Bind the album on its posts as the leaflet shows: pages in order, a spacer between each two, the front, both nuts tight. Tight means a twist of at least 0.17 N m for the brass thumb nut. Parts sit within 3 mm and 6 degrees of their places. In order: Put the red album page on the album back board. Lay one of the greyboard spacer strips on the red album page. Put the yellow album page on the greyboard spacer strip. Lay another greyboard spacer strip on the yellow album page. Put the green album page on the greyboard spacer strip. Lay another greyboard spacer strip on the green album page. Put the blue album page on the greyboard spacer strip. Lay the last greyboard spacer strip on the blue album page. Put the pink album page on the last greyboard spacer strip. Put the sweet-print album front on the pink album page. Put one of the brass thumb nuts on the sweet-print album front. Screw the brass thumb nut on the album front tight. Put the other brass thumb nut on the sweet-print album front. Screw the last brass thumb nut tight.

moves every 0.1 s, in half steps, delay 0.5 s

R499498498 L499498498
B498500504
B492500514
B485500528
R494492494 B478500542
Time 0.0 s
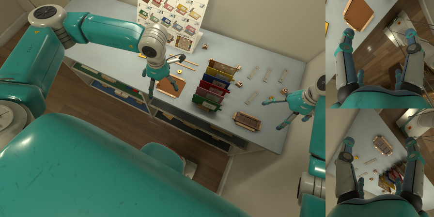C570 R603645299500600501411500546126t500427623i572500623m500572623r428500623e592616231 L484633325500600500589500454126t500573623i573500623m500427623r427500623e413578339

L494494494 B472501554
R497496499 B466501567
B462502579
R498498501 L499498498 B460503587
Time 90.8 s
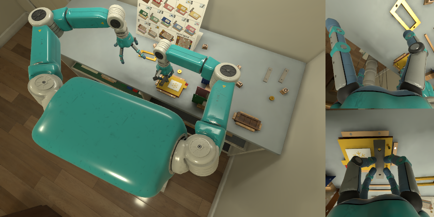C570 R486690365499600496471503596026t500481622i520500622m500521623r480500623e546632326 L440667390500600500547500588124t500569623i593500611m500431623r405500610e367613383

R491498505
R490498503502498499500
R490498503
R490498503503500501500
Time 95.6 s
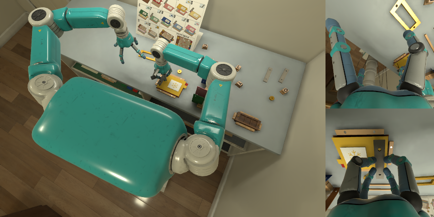C570 R483691368500600497470502595026t500481622i520500622m500521623r480500623e542632327 L440667390500600500547500588124t500569623i593500611m500431623r405500610e367613383

R499502498
R499502498
R499502498
R499504498
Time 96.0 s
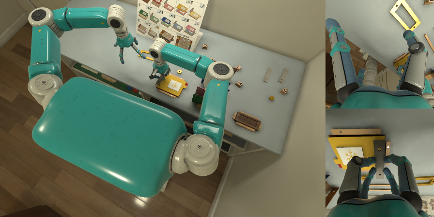C570 R481691369500600498470502595026t500481622i520500622m500521623r480500623e540632328 L440667390500600500547500588124t500569623i593500611m500431623r405500610e367613383

R499498498
R499496498
hold
hold
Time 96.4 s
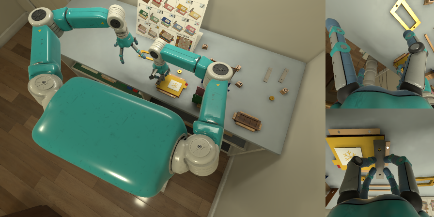C570 R481692369500600498470502595026t500481622i520500622m500521623r480500623e539633328 L440667390500600500547500588124t500569623i593500611m500431623r405500610e367613383

hold
hold
R501488497
R504482495
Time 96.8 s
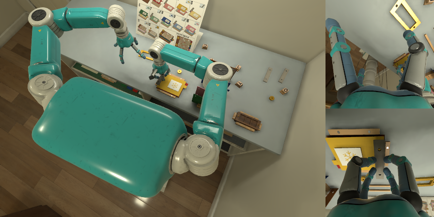C570 R481692369500600498470502595026t500481622i520500622m500521623r480500623e539633328 L440667390500600500547500588124t500569623i593500611m500431623r405500610e367613383

R514484489
R523492484498502501500
R523496484
R518498487498500501500
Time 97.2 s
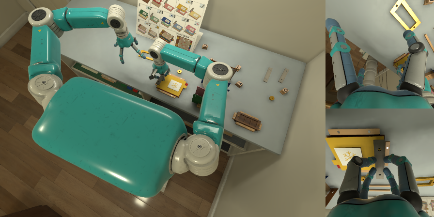C570 R481692369500600498470502595026t500481622i520500622m500521623r480500623e540632328 L440667390500600500547500588124t500569623i593500611m500431623r405500610e367613383

R509498492
hold
hold
hold
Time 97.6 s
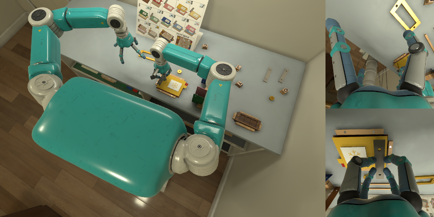C570 R484690367499600497471502596026t500481622i520500622m500521623r480500623e544632326 L440667390500600500547500588124t500569623i593500611m500431623r405500610e367613383

hold
hold
hold
R497496499
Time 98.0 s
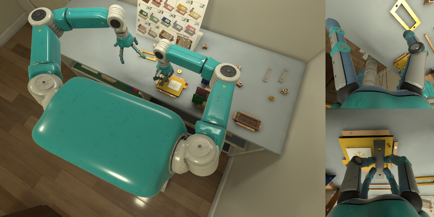C570 R486690366499600497471503596026t500481622i520500622m500521623r480500623e546632326 L440667390500600500547500588124t500569623i593500611m500431623r405500610e367613383

R494498501
R490498503
R489500504
R489500504502500499500
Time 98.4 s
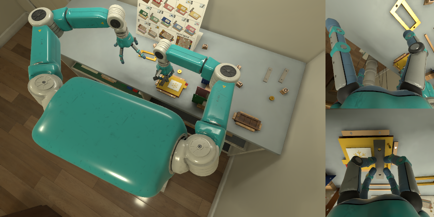C570 R486690366499600497471503596026t500481622i520500622m500521623r480500623e546632326 L440667390500600500547500588124t500569623i593500611m500431623r405500610e367613383

R490500503
R490498503
R490498503
R490500503
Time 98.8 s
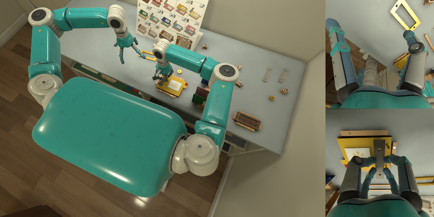C570 R485690366499600497470503596026t500481622i520500622m500521623r480500623e545632326 L440667390500600500547500588124t500569623i593500611m500431623r405500610e367613383

R490500503
R492500502501500497500
R494502501
hold
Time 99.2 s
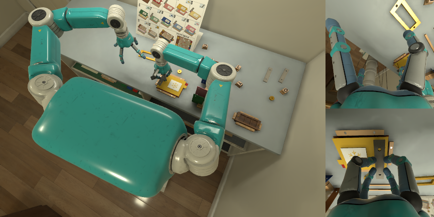C570 R483691367500600497471502596026t500481622i520500622m500521623r480500623e542632327 L440667390500600500547500588124t500569623i593500611m500431623r405500610e367613383

R499502498
R499502498
R499504498
R499502498
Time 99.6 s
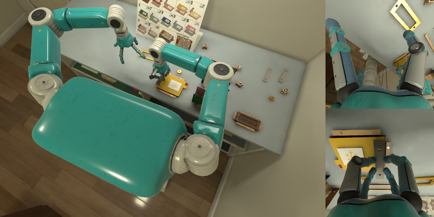C570 R481691368501600498471503596026t500481622i520500622m500521623r480500623e539632328 L440667390500600500547500588124t500569623i593500611m500431623r405500610e367613383

R499502498
R499502498
R499502498
R500502500
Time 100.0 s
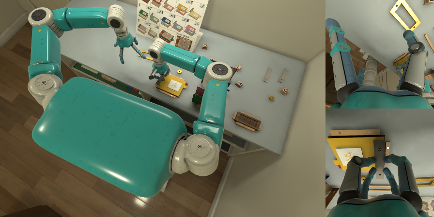C570 R481692369501600498471503596026t500481622i520500622m500521623r480500623e539633328 L440667390500600500547500588124t500569623i593500611m500431623r405500610e367613383

R500506500
R499508498
R499508498
R499508498
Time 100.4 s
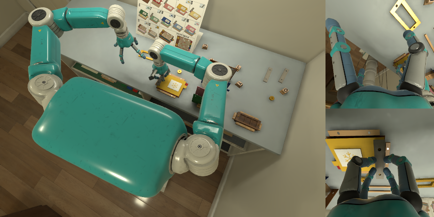C570 R481693368501600498471503596026t500481622i520500622m500521623r480500623e539634328 L440667390500600500547500588124t500569623i593500611m500431623r405500610e367613383

R499508498
R499508498
R501508497
R501508497
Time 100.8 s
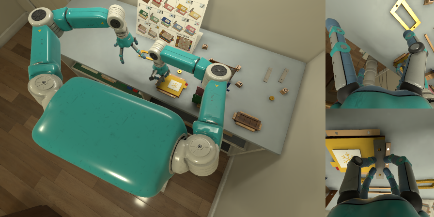C570 R481695369501600498470503596026t500481622i520500622m500521623r480500623e539635328 L440667390500600500547500588124t500569623i593500611m500431623r405500610e367613383

R499508498
R499508498
R499508498
R499506498
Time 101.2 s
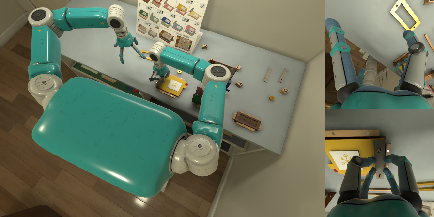C570 R481698369501600498471503596026t500481622i520500622m500521623r480500623e538636327 L439667390500600500547500588124t500569623i593500611m500431623r405500610e367613383

hold
hold
hold
Rt500503498i493500497m500492496r508500496
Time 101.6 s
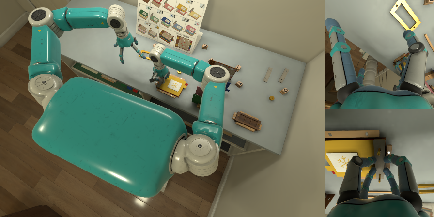C570 R481700368501600498471503596026t500481622i520500622m500521623r480500623e538637327 L439667390500600500547500588124t500569623i593500611m500431623r405500610e367613383

Rt500497500i501500500m500500499r500500499
Rt500492501i506500501m500506500r494500500
Rt500492502i507500501m500507501r493500501
Rt500494501i507500501m500507501r492500501
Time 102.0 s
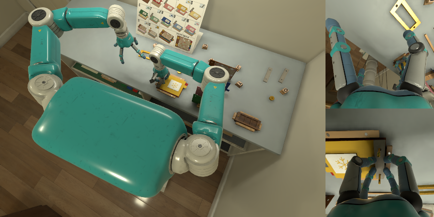C570 R481701368501600498471502596026t500481622i520500622m500521623r480500623e538638327 L439667390500600500547500588124t500569623i593500611m500431623r405500610e367613383

Ri503500501m500503501r497500501
Ri501500500r499500500
R500494500
R500482500
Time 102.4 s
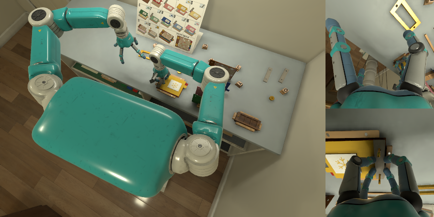C570 R481701368501600498471502596034t500476622i523500623m500523622r477500622e538638327 L439667390500600500547500588124t500569623i593500611m500431623r405500610e367613383

R502466496
R520448483502500503500
R543438470505500509500t500504500i496500500m500495500r504500500
R571444451507498512500t500503499i496500499m500495499r504500499e606476458
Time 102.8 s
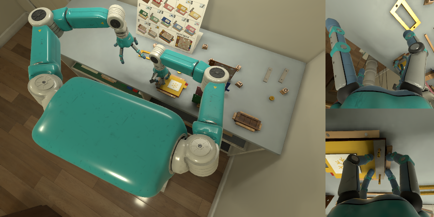C570 R481701368501600498471503596042t500472623i527500623m500528623r473500623e538638327 L439667390500600500547500588124t500569623i593500611m500431623r405500610e367613383

R592454436509498515500t500506498i491500497m500490497r510500497e625484433
R601458431508500518500t500501500i499500500m500498500r501500500e629488412
R602460428508500518500t500503500i496500499m500495499r504500499e623488394
R600460429508500518500t500500501i502500501m500502501r498500501e608482385
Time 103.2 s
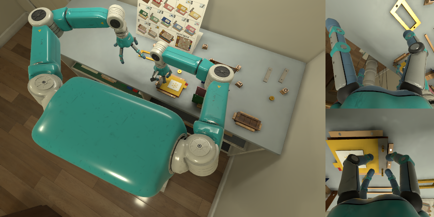C570 R484693367499600499470501596042t500473623i527500623m500528623r473500623e542635327 L439667390500600500547500588124t500569623i593500611m500431623r405500610e367613383

R600460429508500518500t500501500i498500500m500497500r503500500e597474370
R602460428508500518500t500499501i502500501m500503501r498500501
R602458428510500517500
R603460430509498515500
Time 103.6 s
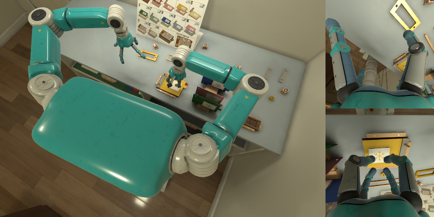C570 R503683354487599506470491595031t500477622i521500622m500521622r479500622e567631313 L440667390500600500547500588124t500569623i593500611m500431623r405500610e367613383

R603462430508498518500
R597474433508500518500
R585488440508500514500
R554510461505500509500
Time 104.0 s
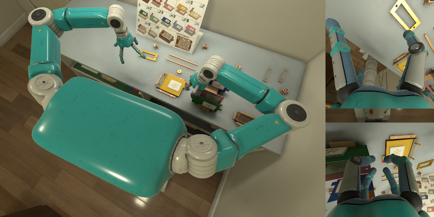C570 R527674337472595514473478594031t500477623i522500623m500521623r479500623e591623277 L440667390500600500547500588124t500569623i593500611m500431623r405500610e367613383

R523526484
R505520497
hold
hold
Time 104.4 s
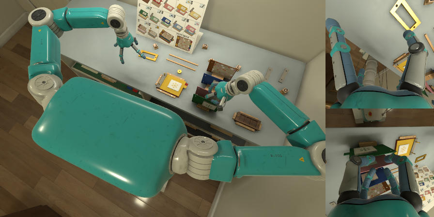C570 R547669323461590520475469592032t500477623i522500623m500523623r478500623e594610246 L440667390500600500547500588124t500569623i593500611m500431623r405500610e367613383

R499498498
hold
hold
hold
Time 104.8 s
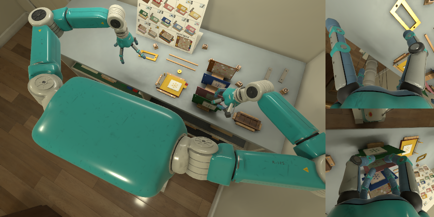C570 R550672321460589520476468592032t500477623i522500623m500523623r478500623e594610243 L440667390500600500547500588124t500569623i593500611m500431623r405500610e367613383

R498512501
R498526504
R498530504
R500528500
R499526498
R499522498
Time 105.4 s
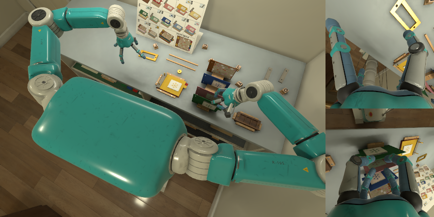C570 R550673321460589520476468592032t500477623i522500623m500523623r478500623e594610243 L439667390500600500547500588124t500569623i593500611m500431623r405500610e367613383

R500512500
hold
R499498498
Rt500505500i497500500m500496500r504500500
